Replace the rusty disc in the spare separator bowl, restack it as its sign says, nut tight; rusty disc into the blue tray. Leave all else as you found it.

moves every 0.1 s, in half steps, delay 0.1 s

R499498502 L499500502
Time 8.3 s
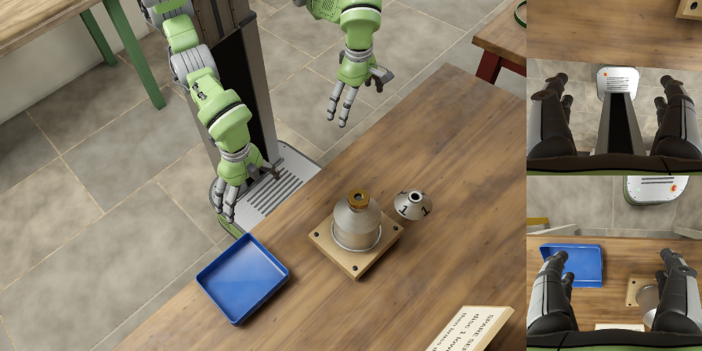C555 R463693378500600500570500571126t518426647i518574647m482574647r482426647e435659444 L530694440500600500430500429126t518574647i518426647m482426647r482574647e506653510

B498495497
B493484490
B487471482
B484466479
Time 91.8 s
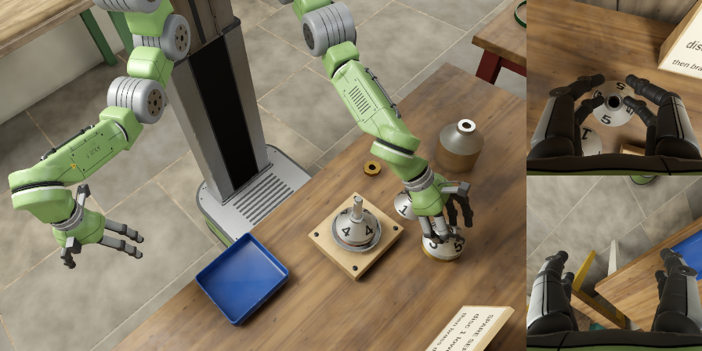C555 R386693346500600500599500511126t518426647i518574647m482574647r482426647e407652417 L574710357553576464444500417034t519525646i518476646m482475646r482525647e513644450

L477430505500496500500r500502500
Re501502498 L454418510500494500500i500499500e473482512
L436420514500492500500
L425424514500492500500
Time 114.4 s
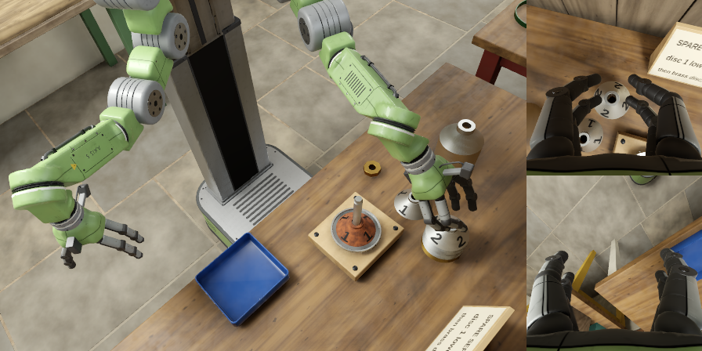C555 R386693346500600500599500511126t518426647i518574647m482574647r482426647e407653417 L569692358554576465446500416037t519527647i518474646m482473646r482527647e509642453

L412434516500492500500
L407440517500492500500
L407444517502490501500
L405454518502490501500
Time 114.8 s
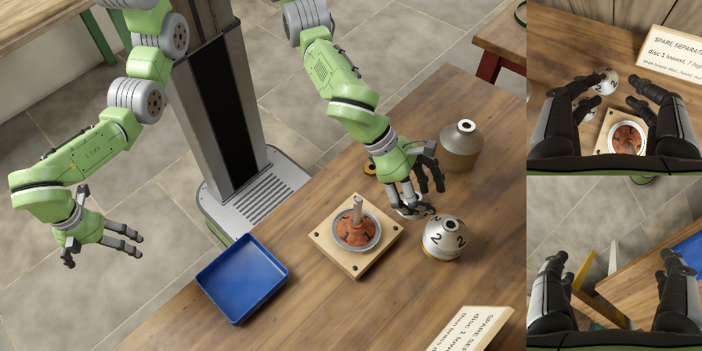C555 R386693346500600500599500511126t518426647i518574647m482574647r482426647e407653417 L549679361556576468451500413037t519527647i518473646m482473646r482527647e500642456

L401468519502492501500
L402492519502492501500
L412514516500492500500
L439540513500494500500
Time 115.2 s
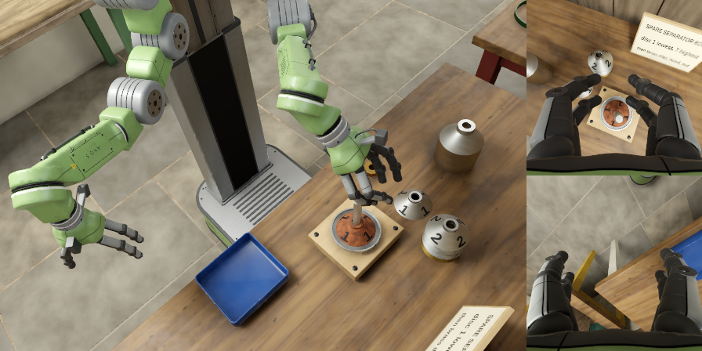C555 R386693346500600500599500511126t518426647i518574647m482574647r482426647e407653417 L529677364558576472456500410037t519527647i518473646m482473646r482527647e491642458

L468562508
L488578504
L499588504
L501596503
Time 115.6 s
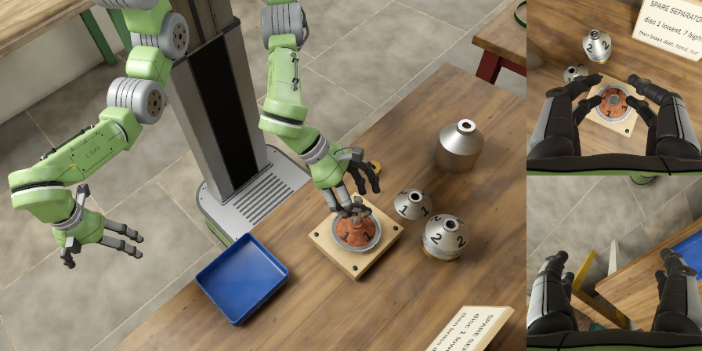C555 R386693346500600500599500511126t518426647i518574647m482574647r482426647e407653417 L525693365558576473457501410037t519527647i518473646m482473646r482527647e489648459

L499594502
L499574504
L499550504
L499522502
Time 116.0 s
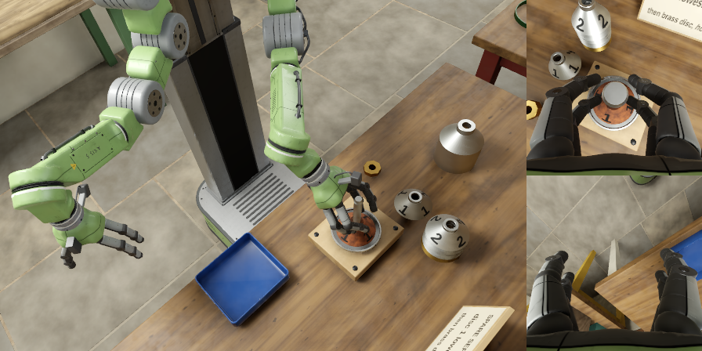C555 R386693346500600500599500511126t518426647i518574647m482574647r482426647e407653417 L525709365558576473457501410037t519527647i518473646m482473646r482527647e489653459

hold
L501498504
L501498504500498500500
hold
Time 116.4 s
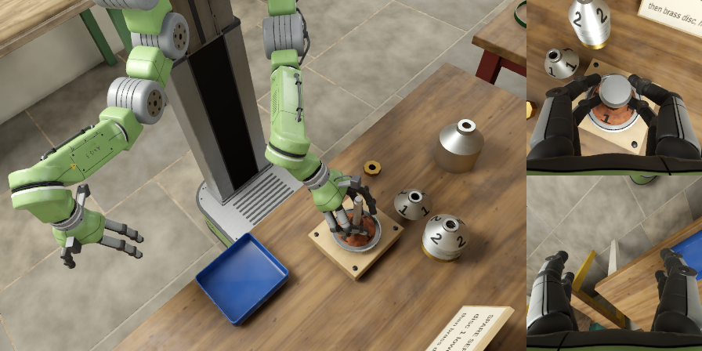C555 R386693346500600500599500511126t518426647i518574647m482574647r482426647e407653417 L525710365558577473458500409037t519527647i518473646m482473646r482527647e489653459

hold
L501500503t500496499i500502500m500502500r500497499
L501500503499502502500t500491499i500508500m500508500r500491499
L501500503t500488500i500512500m500511500r500488500
Lt500496500i500507500m500508500r500493500
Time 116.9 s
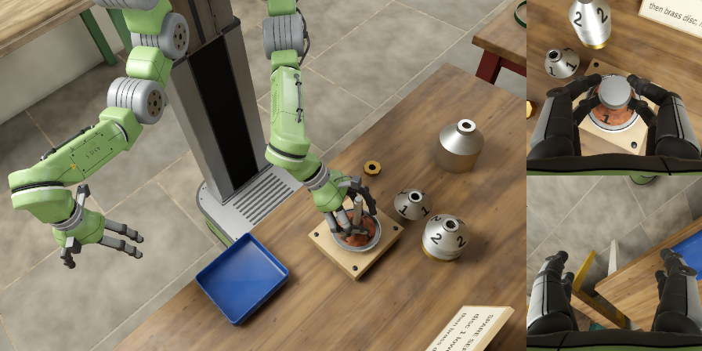C555 R386693346500600500599500511126t518426647i518574647m482574647r482426647e407653417 L525710365558577473457500410028t519521646i518477647m482475647r482523647e489653459

Lt500501499i500502498m500504498r500496498
Lt500502499i500501498m500506497r500494497
Lt500500499r500494497
hold
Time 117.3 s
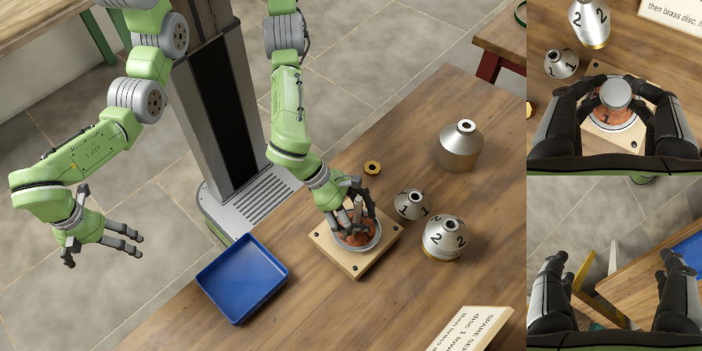C555 R386693346500600500599500511126t518426647i518574647m482574647r482426647e407653417 L525710365558577472457500410020t519519645i518483645m482476646r482522646e489653459

hold
L501500504
L501494504
L501482504
L501454503
L499428502
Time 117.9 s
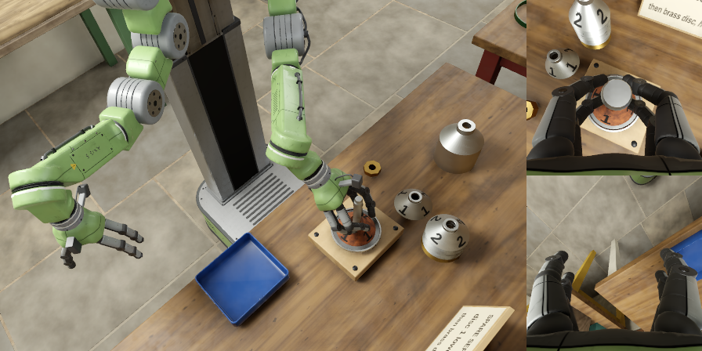C555 R386693346500600500599500511126t518426647i518574647m482574647r482426647e407653417 L525708365558577473457500410019t519519645i518483645m482478646r482521646e489652460

L499408502
L501400504
L501392503
L497398501501500498500
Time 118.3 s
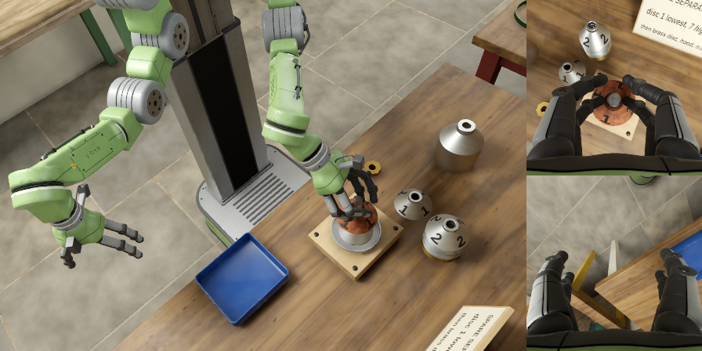C555 R386693346500600500599500511126t518426647i518574647m482574647r482426647e407653417 L525688365558577472457500410019t519519645i518483645m482478646r482521646e489646459

L475412492500508500500
L451432483500518500500
L426468476500524500500
L410504471500526500500
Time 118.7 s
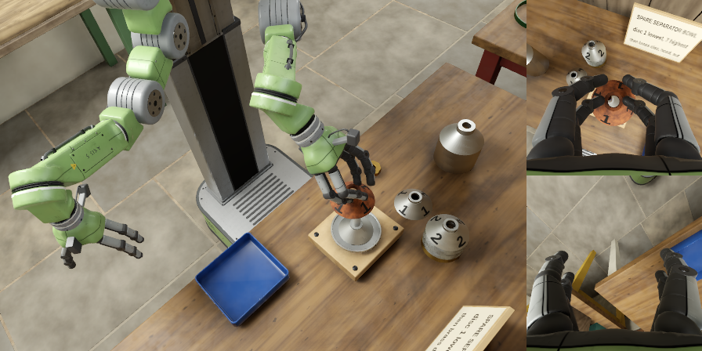C555 R386693346500600500599500511126t518426647i518574647m482574647r482426647e407653417 L518671362555577467449500414019t519519645i518483645m482478646r482521646e486640458

L405530467500528500500
L410540467500530500500
L413550470500530500500
L415552471497528501500
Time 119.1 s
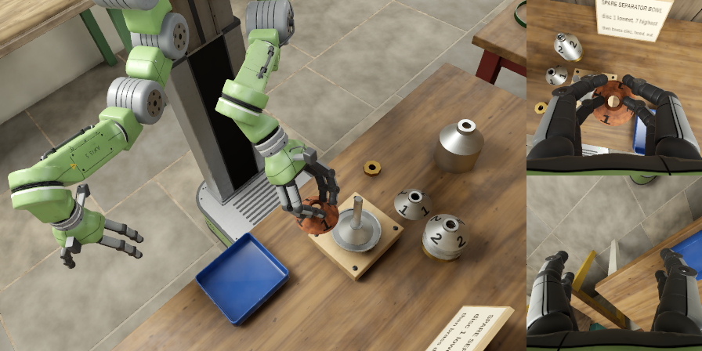C555 R386693346500600500599500511126t518426647i518574647m482574647r482426647e407653417 L498678354548577457432501426019t519519645i518483645m482478646r482521646e479643456

L416556473497530501500
L416554473497530501500
L414556473499530502500
L415554471499530502500
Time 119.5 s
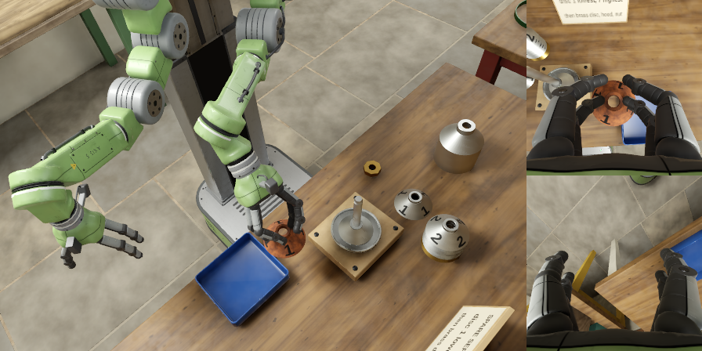C555 R386693346500600500599500511126t518426647i518574647m482574647r482426647e407653417 L480690347538577448419500442019t519519645i518483645m482478646r482521646e474645455

L415556471499530502500
L419552472497528501500
L431546478497524501500
L446534484499520502500
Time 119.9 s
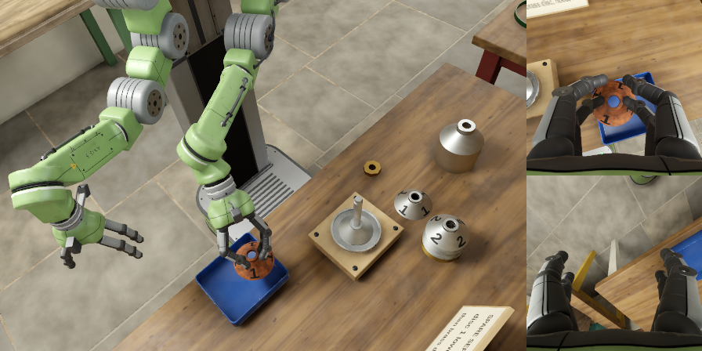C555 R386693346500600500599500511126t518426647i518574647m482574647r482426647e407653417 L462702340526577442409501460019t519519645i518483645m482478646r482521646e468644450

L471518492499512502500
hold
hold
hold
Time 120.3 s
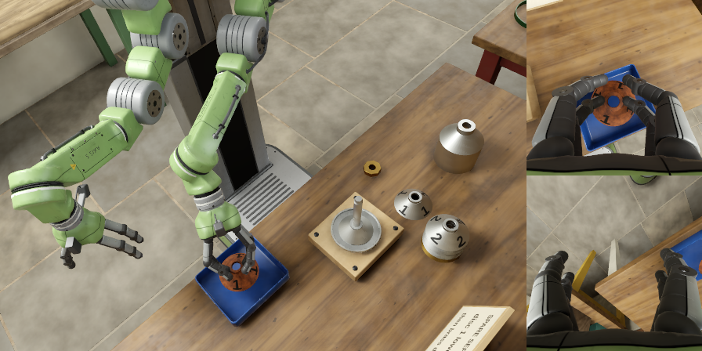C555 R386693346500600500599500511126t518426647i518574647m482574647r482426647e407653417 L456705338522577440406500466019t519519645i518483645m482478646r482521646e467643448

hold
hold
hold
hold
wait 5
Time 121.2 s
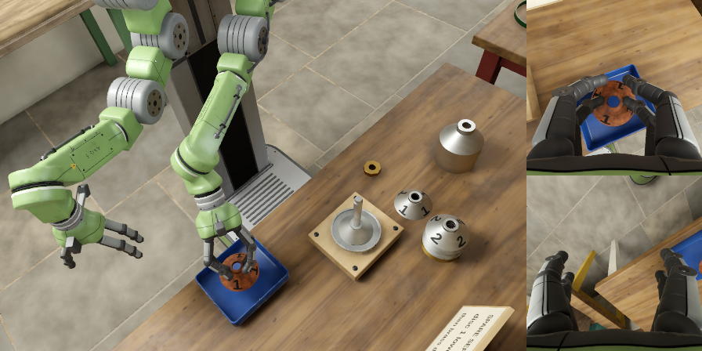C555 R386693346500600500599500511126t518426647i518574647m482574647r482426647e407653417 L456705338522577440406500466019t519519645i518483645m482478646r482521646e467643449

hold
L502520507
L501544511
L501552509
L501546504e494492485
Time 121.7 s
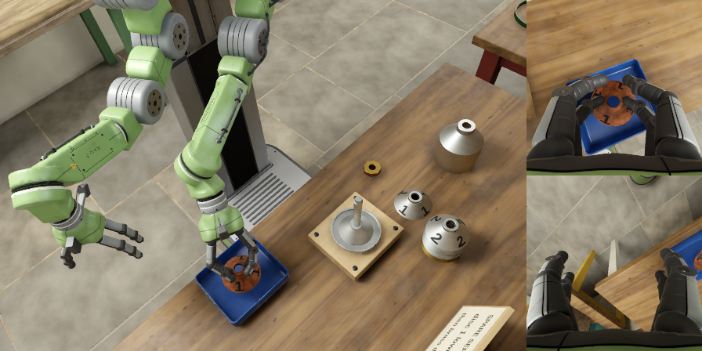C555 R386693346500600500599500511126t518426647i518574647m482574647r482426647e407653417 L457713339522577440406500466019t519519645i518483645m482478646r482521646e467645448

L501536504
L501526504
L499512504
hold
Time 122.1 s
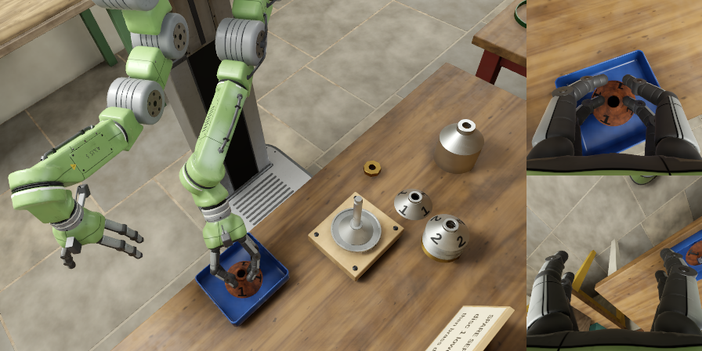C555 R386693346500600500599500511126t518426647i518574647m482574647r482426647e407653417 L456719339522577440406500466019t519519645i518483645m482478646r482521646e466643446

hold
hold
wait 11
L502496505r500496499
Lt500504501i500495501m500499500r500501500
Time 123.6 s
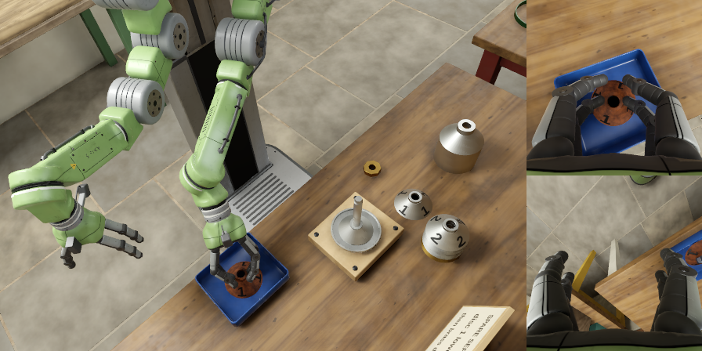C555 R386693346500600500599500511126t518426647i518574647m482574647r482426647e407653417 L456719339522577440406500466019t519519645i518483645m482478646r482521646e466643446

L501494503t500511502i500488502m500493501r500508501
L499492502t500514501i500484502m500488501r500512501
L501474503i500487501r500511501
L506452506500498500500t500506500r500507500
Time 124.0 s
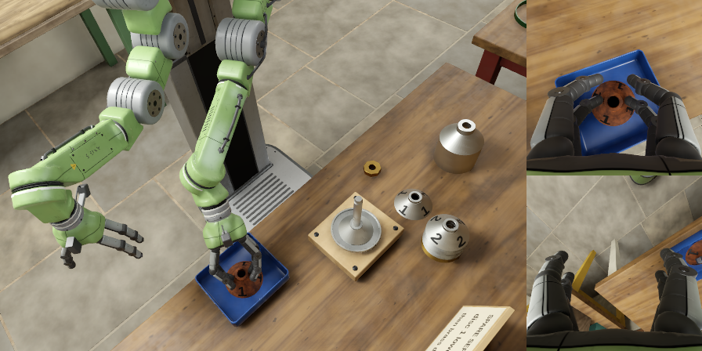C555 R386693346500600500599500511126t518426647i518574647m482574647r482426647e407653417 L457718339522577440406500466043t519530647i518471647m482471647r482529647e466644446

L526432515500492500500
L548424525500488500500
L569428532500486500500
L582436537499484497500
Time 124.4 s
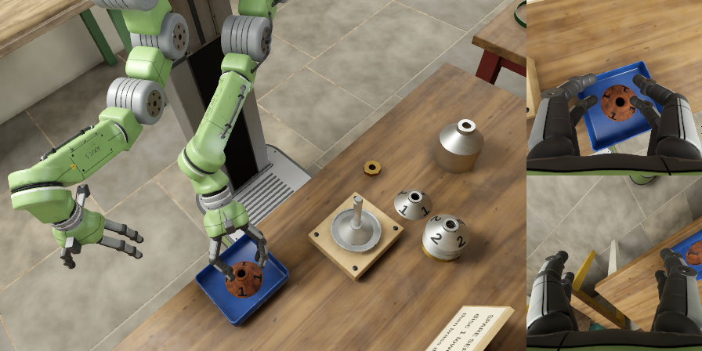C555 R386693346500600500599500511126t518426647i518574647m482574647r482426647e407653417 L463704342525577441408499461051t519534647i518466647m482466647r482534647e472646454

L586442538501482498500
L586442538500484500500
L586442538500484500500
L586442538501484498500
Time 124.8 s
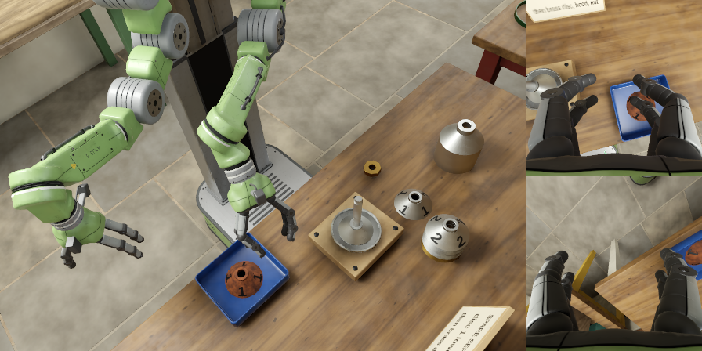C555 R386693346500600500599500511126t518426647i518574647m482574647r482426647e407653417 L481692350531577444413499451051t519534647i518466647m482466647r482534647e479648462

L586442538501482498500
L588444539501482498500
L590450539501484498500
L594458541501484498500
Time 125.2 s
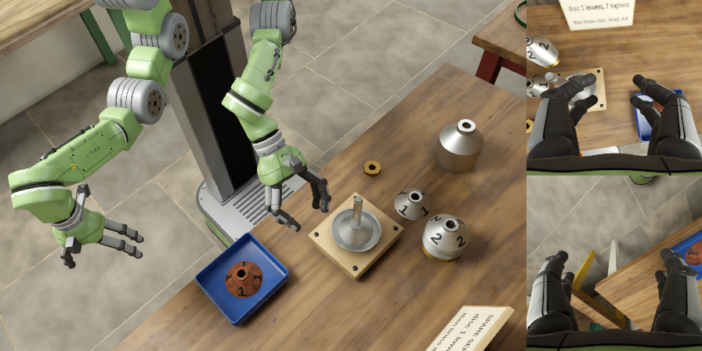C555 R386693346500600500599500511126t518426647i518574647m482574647r482426647e407653417 L500680358538577448419499441051t519534647i518466647m482466647r482534647e485647467

L598474542501484498500
L601486545500484500500
L601494545500484500500
L599500545501484498500
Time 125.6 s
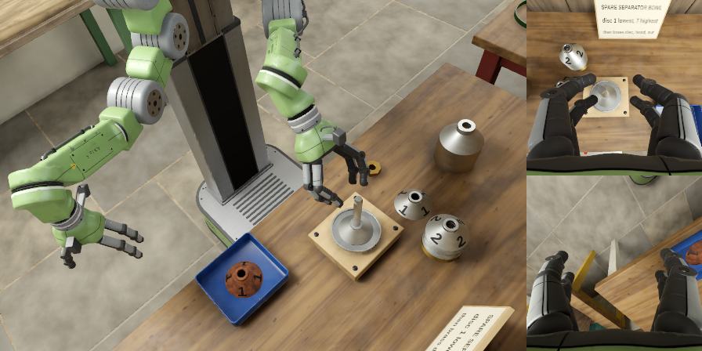C555 R386693346500600500599500511126t518426647i518574647m482574647r482426647e407653417 L521675367543577452426499433051t519534647i518466647m482466647r482534647e491648472

L597512544501484498500
L593526543500482500500
L582548537500484500500
L571570533501484498500
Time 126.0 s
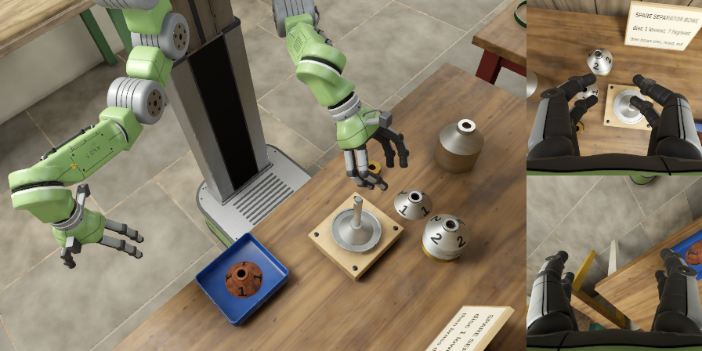C555 R386693346500600500599500511126t518426647i518574647m482574647r482426647e407653417 L541679376548577458435499424051t519534647i518466647m482466647r482534647e497651476

L564582530501484498500
L556584528500484500500
L552588526500484500500
L550588526500486500500
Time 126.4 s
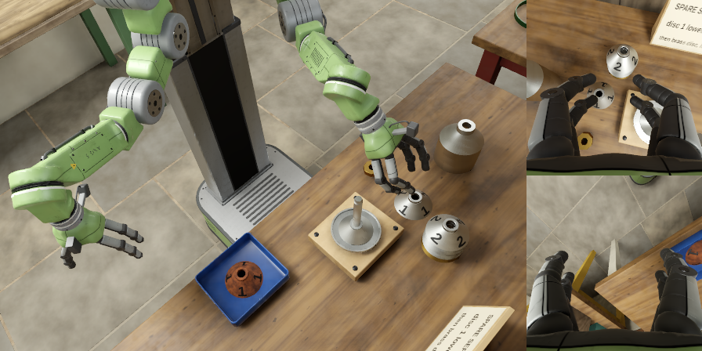C555 R386693346500600500599500511126t518426647i518574647m482574647r482426647e407653417 L554697381553577464444500417051t519534647i518466647m482466647r482534647e500657478

L543574523499488497500
L532554517499490497500
L518530510
hold
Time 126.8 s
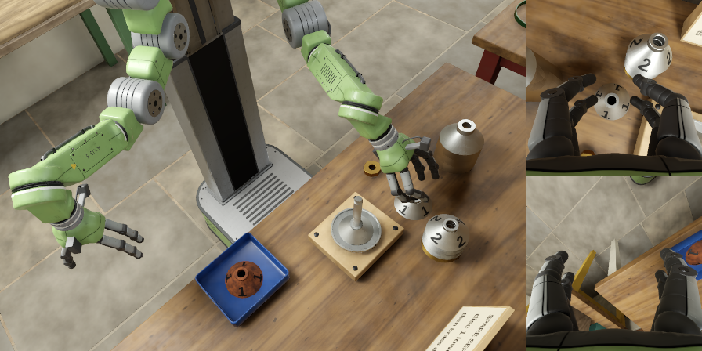C555 R386693346500600500599500511126t518426647i518574647m482574647r482426647e407653417 L563712385556577469451500413051t519534647i518466647m482466647r482534647e502661478

hold
L499498504
L499502504t500497500i500503500m500503500r500497500
L497518503t500495500i500505500m500505500r500495500
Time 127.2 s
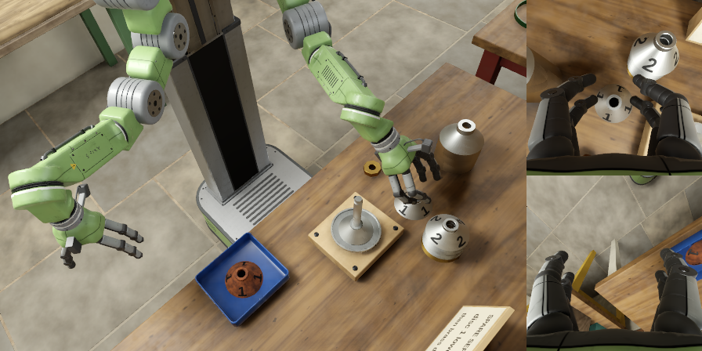C555 R386693346500600500599500511126t518426647i518574647m482574647r482426647e407653417 L563712385556576469451500413051t519534647i518466647m482466647r482534647e502661478

L495534502499500502500t500495500r500495500
L497538503t500496500i500505500m500505500r500495500
L499532502t500496499i500506499m500506499r500494499
L499518502t500498500i500502500m500502500r500498500
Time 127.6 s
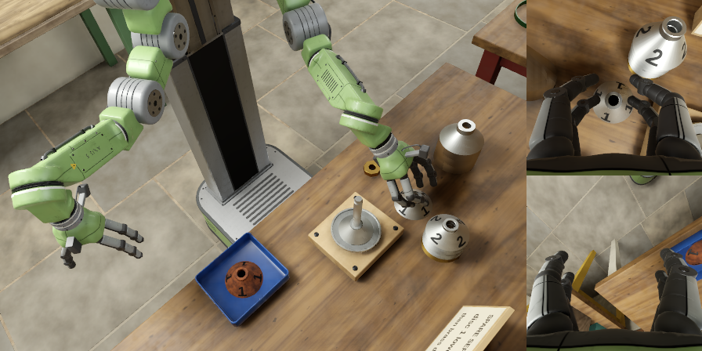C555 R386693346500600500599500511126t518426647i518574647m482574647r482426647e407653417 L563719385556577469451500413040t519528647i518472647m482472647r482528647e502662477

hold
hold
hold
L501498503t500497500i500503500m500503500r500497500
L501500503t500491500i500508500m500508500r500492500
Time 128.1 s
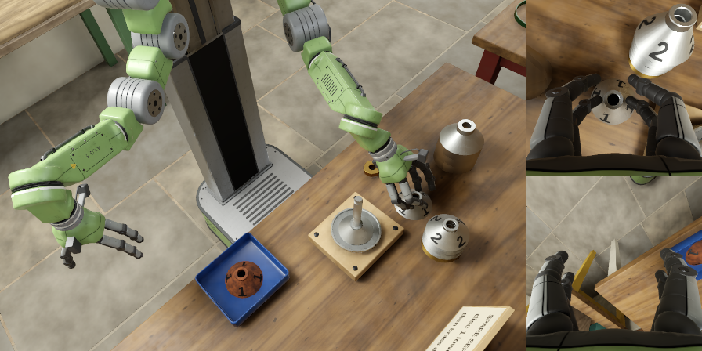C555 R386693346500600500599500511126t518426647i518574647m482574647r482426647e407653417 L562721385556577468451500413037t519526647i518473647m482473647r482527647e502663477

Lt500488500i500512500m500512500r500488500
Lt500497499i500505499m500505499r500495499
L501502504t500500498i500504498m500507497r500493497
Li500501498
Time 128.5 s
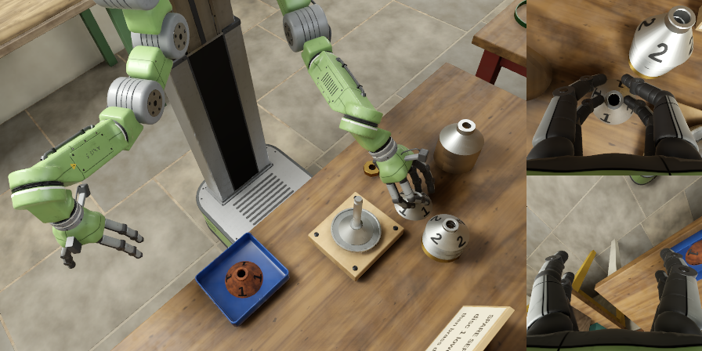C555 R386693346500600500599500511126t518426647i518574647m482574647r482426647e407653417 L563720385556577468451500413019t519518646i518482646m482477647r482523647e502663477

Lt500500499
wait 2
L501500504
L501494504
L499480502
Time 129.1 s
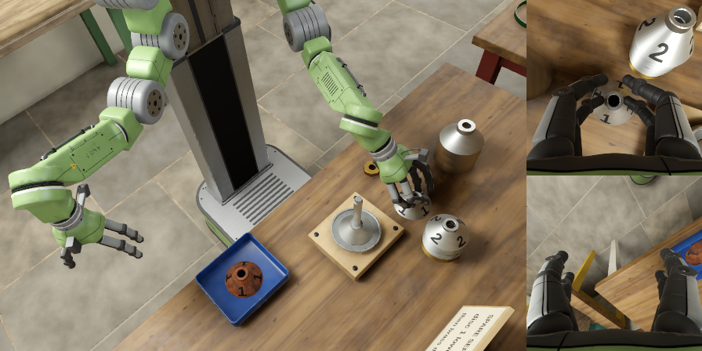C555 R386693346500600500599500511126t518426647i518574647m482574647r482426647e407653417 L563720385556577468451500413019t519519645i518483645m482478646r482522646e502663478

L497452501
L494428500500498500500
L483410494
L471404486501496498500
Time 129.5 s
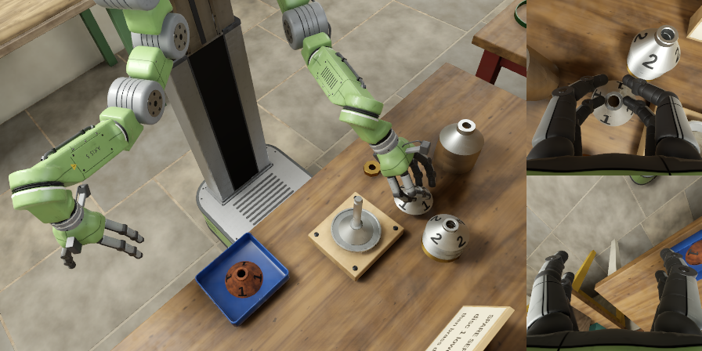C555 R386693346500600500599500511126t518426647i518574647m482574647r482426647e407653417 L562709385556577469452500413019t519519645i518483645m482478646r482521646e501659478

L459404477
L454406474500496500500
L450408472
L446414473500496500500
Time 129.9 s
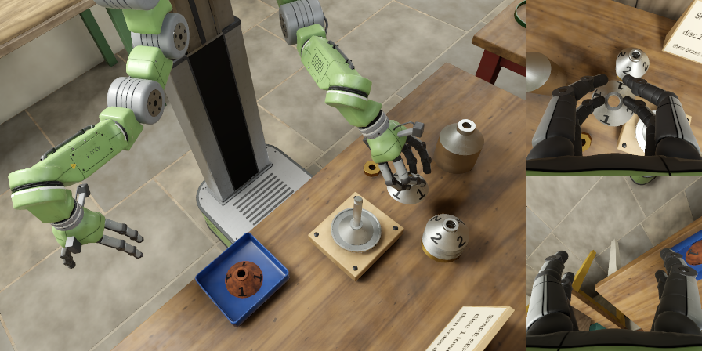C555 R386693346500600500599500511126t518426647i518574647m482574647r482426647e407653417 L553689380557576470454500411019t519519645i518483645m482478646r482521646e498652472

L438422470500496500500
L430430465500496500500
L421452458
L418476457500498500500
